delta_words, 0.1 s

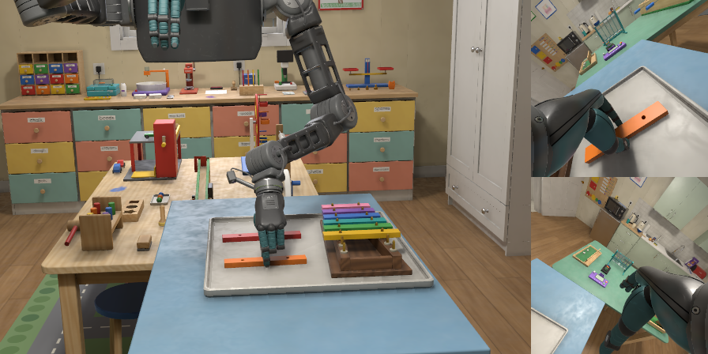R -171 57 1291, 0 100 0, 6 0 -100, 96, tips 15 -12 123, 21 106 124, 4 106 125, -13 107 122. L -12 531 1418, 0 100 0, -9 0 100, 13, tips 15 -27 125, 15 -66 126, 6 -43 74, -10 -40 66. Camera 555, -1 24 97, 100 2 0

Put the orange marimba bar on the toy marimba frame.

R right 0 L down 1 tipaway 0 close 13t500497499i500506498m500500500r500500500
